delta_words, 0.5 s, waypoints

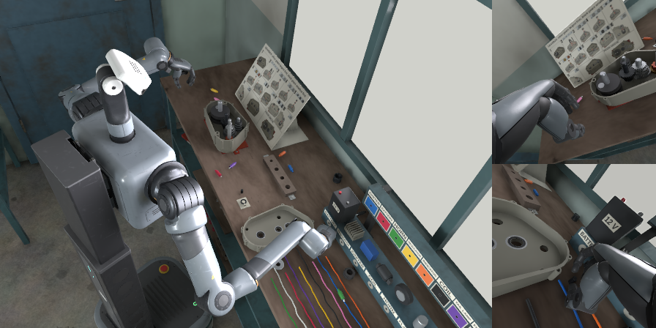R 327 1296 779, 6 99 9, 58 -11 80, 11, tips 17 27 107, 26 66 109, 6 44 75, -13 40 67. L -210 1109 1434, 0 100 0, -83 0 -56, 32, tips 17 -23 124, 26 -71 125, 6 -71 125, -13 -40 67. Base. Camera 1303, 4 75 66, 100 -5 0

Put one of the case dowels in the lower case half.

R right 0 close 9t500505500i500491500m500500500r500500500 L right 0 open 1t500500500i500500500m500500500r500500500 B500500500
